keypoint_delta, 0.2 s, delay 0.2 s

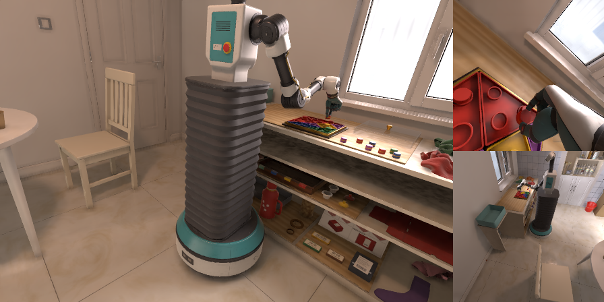R 657 327 1423, 1 100 1, 70 -2 71, 14, tips 15 27 124, 15 67 125, 6 44 64, -10 42 58, -22 42 52. Base. Camera 1215, 3 40 92, 100 -7 0

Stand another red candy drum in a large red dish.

R460510583510500510490500490t501507499i501493499m500500500r500499500l500500500 B500500500
